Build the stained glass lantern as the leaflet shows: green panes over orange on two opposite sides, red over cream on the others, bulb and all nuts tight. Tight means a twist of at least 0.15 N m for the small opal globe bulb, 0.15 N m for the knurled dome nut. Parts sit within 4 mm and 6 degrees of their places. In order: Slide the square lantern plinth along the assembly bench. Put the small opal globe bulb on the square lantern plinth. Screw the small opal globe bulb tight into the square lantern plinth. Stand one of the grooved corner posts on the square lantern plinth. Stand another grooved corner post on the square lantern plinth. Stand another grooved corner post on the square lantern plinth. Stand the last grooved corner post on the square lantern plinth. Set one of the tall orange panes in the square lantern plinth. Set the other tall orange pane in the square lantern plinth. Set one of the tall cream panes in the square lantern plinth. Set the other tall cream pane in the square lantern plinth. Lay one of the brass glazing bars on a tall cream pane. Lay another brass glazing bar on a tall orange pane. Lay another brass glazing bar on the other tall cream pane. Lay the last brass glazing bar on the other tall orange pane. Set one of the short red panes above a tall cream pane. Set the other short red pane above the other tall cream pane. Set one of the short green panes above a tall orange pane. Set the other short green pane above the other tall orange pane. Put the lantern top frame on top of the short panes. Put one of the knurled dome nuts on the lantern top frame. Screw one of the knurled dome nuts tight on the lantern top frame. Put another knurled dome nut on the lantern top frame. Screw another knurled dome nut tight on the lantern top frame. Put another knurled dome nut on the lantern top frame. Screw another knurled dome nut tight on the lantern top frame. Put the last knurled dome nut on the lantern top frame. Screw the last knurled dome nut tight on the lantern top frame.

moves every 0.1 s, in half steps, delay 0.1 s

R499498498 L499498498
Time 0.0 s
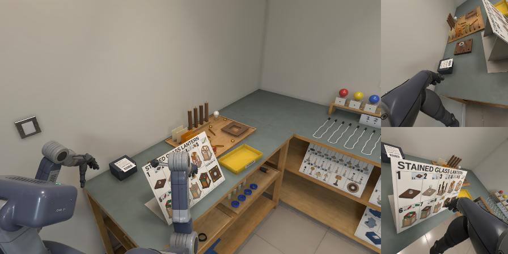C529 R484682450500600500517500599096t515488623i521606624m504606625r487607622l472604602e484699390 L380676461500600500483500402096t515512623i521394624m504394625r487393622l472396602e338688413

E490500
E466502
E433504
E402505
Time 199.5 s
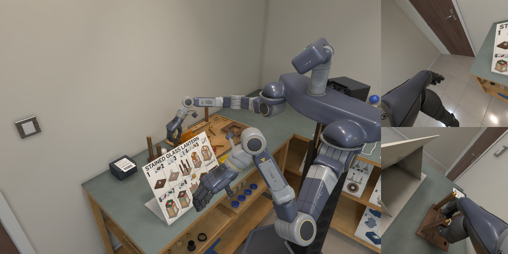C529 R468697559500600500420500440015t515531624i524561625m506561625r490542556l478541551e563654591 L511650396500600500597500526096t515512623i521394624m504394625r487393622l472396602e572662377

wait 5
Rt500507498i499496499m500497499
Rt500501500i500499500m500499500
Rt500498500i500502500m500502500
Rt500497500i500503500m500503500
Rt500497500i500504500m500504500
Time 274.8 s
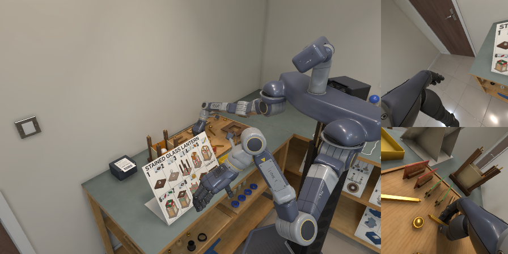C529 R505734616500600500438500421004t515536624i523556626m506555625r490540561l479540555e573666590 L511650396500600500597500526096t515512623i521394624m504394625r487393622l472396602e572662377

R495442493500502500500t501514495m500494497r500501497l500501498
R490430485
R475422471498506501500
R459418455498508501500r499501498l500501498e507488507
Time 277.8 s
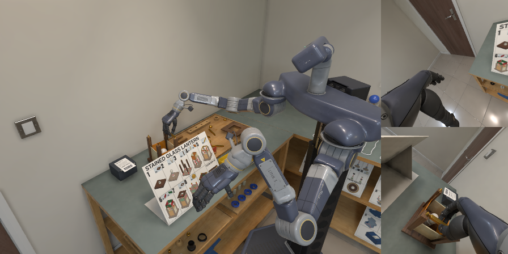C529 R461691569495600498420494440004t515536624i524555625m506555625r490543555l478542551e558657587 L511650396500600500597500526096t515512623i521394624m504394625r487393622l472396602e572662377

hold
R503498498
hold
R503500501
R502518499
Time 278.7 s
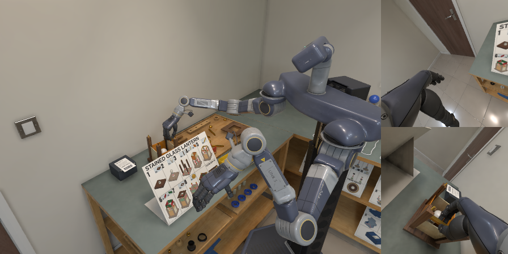C529 R461701569495600497420495441004t515536624i524555625m506555625r490543555l478542551e558660586 L511650396500600500597500526096t515512623i521394624m504394625r487393622l472396602e572662377

R502530499
R503514498
hold
hold
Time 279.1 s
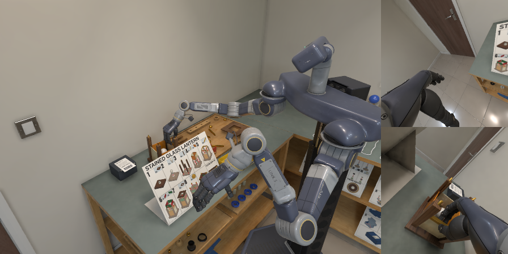C529 R461706569495600497420494441004t515536624i524555625m506555625r490543555l478542551e559664584 L511650396500600500597500526096t515512623i521394624m504394625r487393622l472396602e572662377

hold
Rt501507498i499497499m500496498
R502498499t500499500i500499500m500499500
Rt500498500i500502500m500502500
R502494499t500497500i500503500m500503500
R502478499t500497500i500504500m500504500
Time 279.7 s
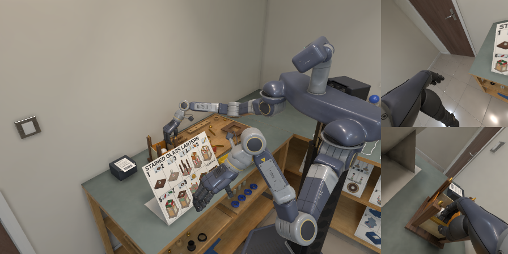C529 R460706569495600497420494441007t515534624i524556626m507556626r490543555l478542551e559664584 L511650396500600500597500526096t515512623i521394624m504394625r487393622l472396602e572662377

R502460499t500496500i500506500m500506500r500499502l500499501
R504454499t500498500r500496504l501497503
R504458499r500499505l500499504
R502474499r500499503l500499503
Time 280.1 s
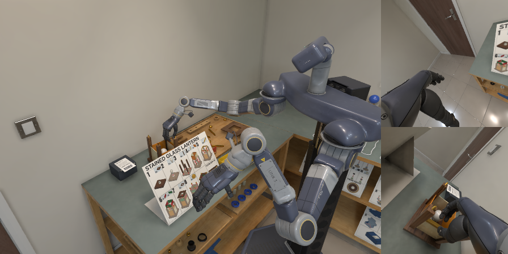C529 R461699569495600497420494441017t515530624i524562625m507563625r490541558l478540553e559661585 L511650396500600500597500526096t515512623i521394624m504394625r487393622l472396602e572662377

Rr500500506l500501504
Rl501499504
Rr500500504l501499504
Rr500500502e499488506
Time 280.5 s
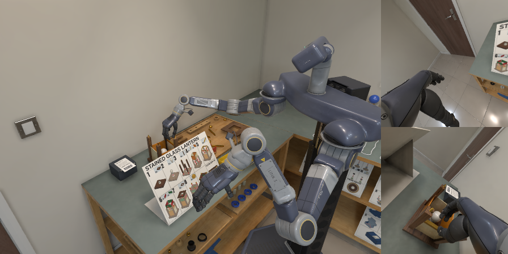C529 R460697569495600497420494441018t515530624i524563625m507563625r490540564l478540557e558660586 L511650396500600500597500526096t515512623i521394624m504394625r487393622l472396602e572662377

Re502474513
Re503462518
Re504454519
Re500452517
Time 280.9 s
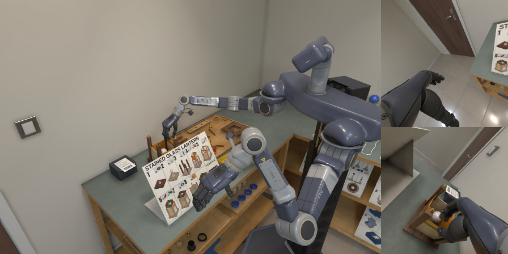C529 R460697569495600498420495440018t515530624i524563625m507563625r490540566l479539559e559655589 L511650396500600500597500526096t515512623i521394624m504394625r487393622l472396602e572662377

Re499456513
Re498452511
Re496452508
Re493456505
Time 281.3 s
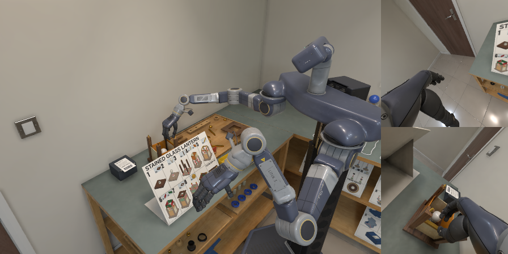C529 R460697569495600498420495441018t515530624i524563625m507563625r490540566l479539559e559644592 L511650396500600500597500526096t515512623i521394624m504394625r487393622l472396602e572662377

hold
hold
R503496498
hold
hold
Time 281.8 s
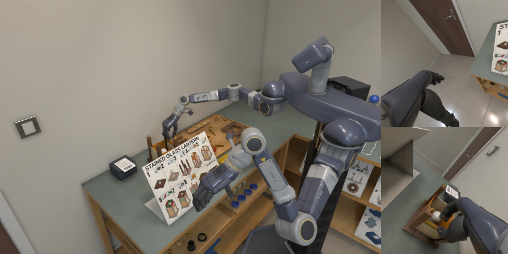C529 R460697569495600497420495441018t515530624i524563625m507563625r490540566l479539559e559639593 L511650396500600500597500526096t515512623i521394624m504394625r487393622l472396602e572662377

R519496506500516500500t500499500i500501500m500501500
R539494514499534498500
R556500522499552498500e564450529
R568508524499562498500e564424522
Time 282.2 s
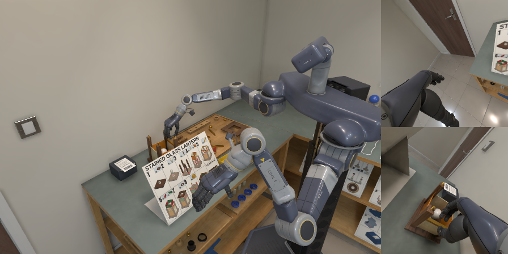C529 R464696571495600498413495451019t515530624i524564625m507564625r490540566l479539559e565636596 L511650396500600500597500526096t515512623i521394624m504394625r487393622l472396602e572662377

R566512522498560497500e542408508
R557512519498552497500e518406495
R552514520498550497500e509422489
R554514518496548498500e515460494
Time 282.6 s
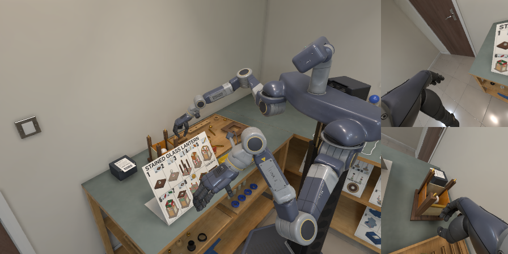C529 R478699577496600499400496492019t515529624i524564625m507564625r490540566l479539559e575618598 L511650396500600500597500526096t515512623i521394624m504394625r487393622l472396602e572662377

R553512517497548499500e532504507
R555514520499552498500e535520512
R563518527499562498500e528524509
R568522528501568497500e526530509
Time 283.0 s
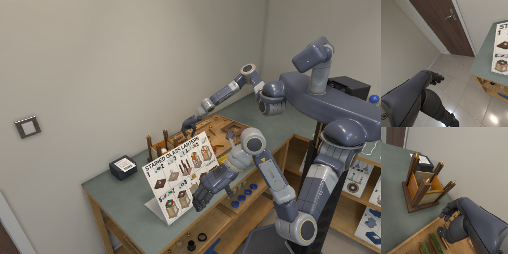C529 R489703581497600498404498530019t515529624i524564625m507564625r490540566l479539559e582615599 L511650396500600500597500526096t515512623i521394624m504394625r487393622l472396602e572662377

R571522529501570497500e523536508
R573524528501570497500e517532507
R574528529501570497500e512532506
R575532528501570497500e505538504
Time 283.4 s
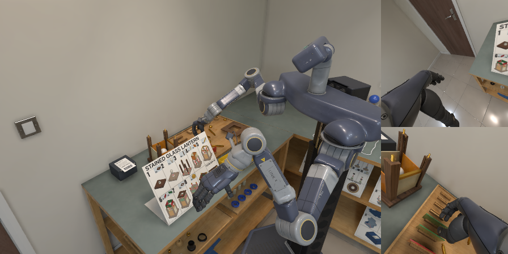C529 R504708588498600499432499573019t515529624i524564625m507564625r490540566l479539559e588621601 L511650396500600500597500526096t515512623i521394624m504394625r487393622l472396602e572662377

R575532528499570496500e501538502
R573536528499568496500e502540503
R570540527501566497500e503542501
R562540523501556497500e504540499
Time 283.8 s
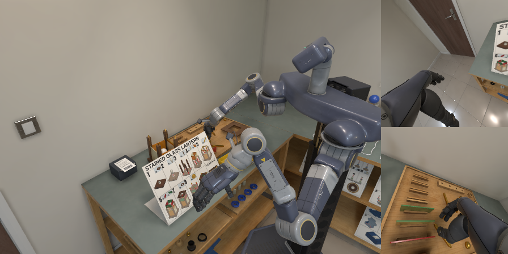C529 R520715595499600500478500597019t515529624i524564625m507564625r490540566l479539559e590630602 L511650396500600500597500526096t515512623i521394624m504394625r487393622l472396602e572662377

R543536516501538497500e499532498
R525528507501522497500
hold
R503502498500502500500
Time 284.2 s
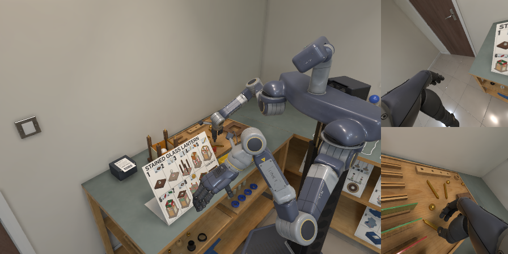C529 R530723599500600500509500600019t515529624i524564625m507564625r490540566l479539559e591637601 L511650396500600500597500526096t515512623i521394624m504394625r487393622l472396602e572662377

hold
hold
hold
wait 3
R502512499500498500500
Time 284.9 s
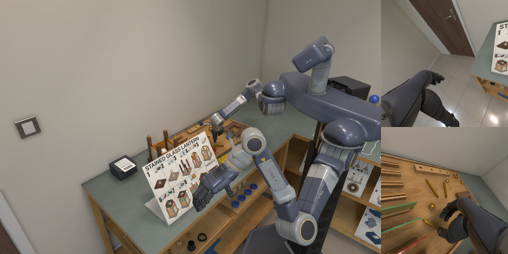C529 R530723599500600500510500600019t515529624i524564625m507564625r490540566l479539559e590637601 L511650396500600500597500526096t515512623i521394624m504394625r487393622l472396602e572662377

R500528500
R500538500501498502500
R502540499t500504500i500495500m500495500
R503534501t500505500e491518497
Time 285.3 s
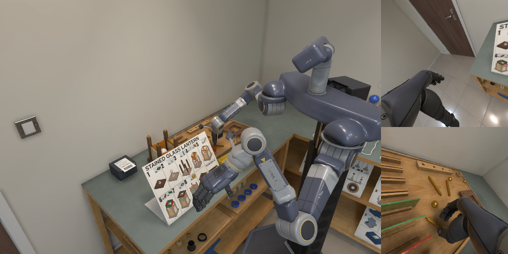C529 R530730599500600500508500600019t515530624i524564625m507564625r490540566l479539559e590641601 L511650396500600500597500526096t515512623i521394624m504394625r487393622l472396602e572662377

R502522499i500494500m500495500
R503510498t500504500i500494500m500494500
R503502498t500504500i500494500m500495500
Rt500504500i499494500m500494500
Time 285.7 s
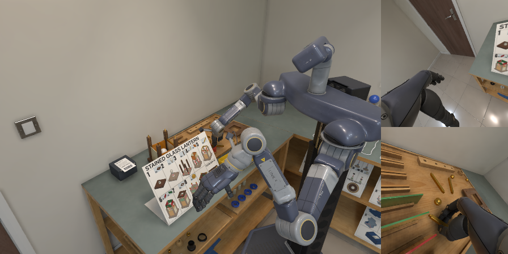C529 R530734599500600500508500600007t515534624i524557626m507557626r490540566l479539559e588644600 L511650396500600500597500526096t515512623i521394624m504394625r487393622l472396602e572662377

Rt500503499i499497499m500498499
Rt501509497i498496498m499496498r500500499l500501499
Rt501514495i498494497m499495497r500500497l501500497
R502500499t502516495m499494497
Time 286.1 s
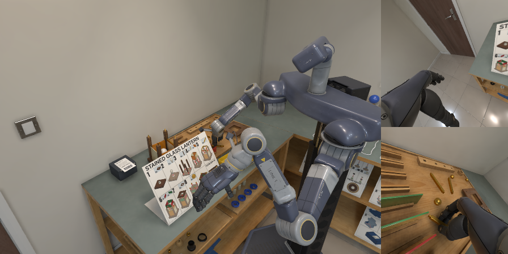C529 R530734599500600500508500600005t515535624i524555626m506555626r490540565l479539559e589644600 L511650396500600500597500526096t515512623i521394624m504394625r487393622l472396602e572662377

Ri499492497m500493496r500500497l501500497
Rr500500497
Rl500500498
R502496499r500500497l500500498
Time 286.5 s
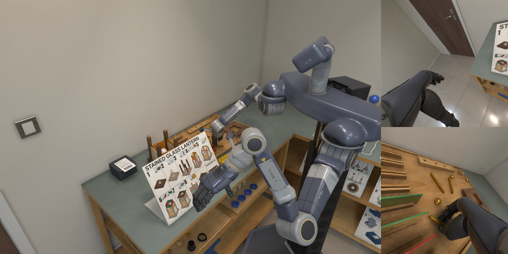C529 R530735599500600500508500600004t515536624i524555626m507555625r490540561l479539555e589644600 L511650396500600500597500526096t515512623i521394624m504394625r487393622l472396602e572662377

R502480499
R502460499r500501497l500501498
R503440501e512462506
R502426499e509452506
